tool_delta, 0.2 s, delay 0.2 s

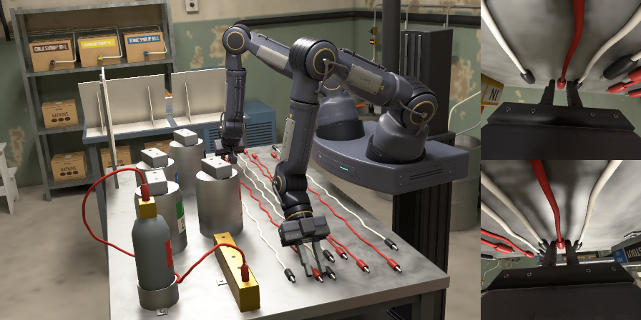R -99 629 1967, -18 71 68, -97 0 -25, 17. L 130 629 1078, 18 71 -68, 97 0 25, 22. Base. Camera 1447, -2 31 95, 100 7 0

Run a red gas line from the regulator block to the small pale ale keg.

R500500499500500500484 L501500500500500500478 B500500500
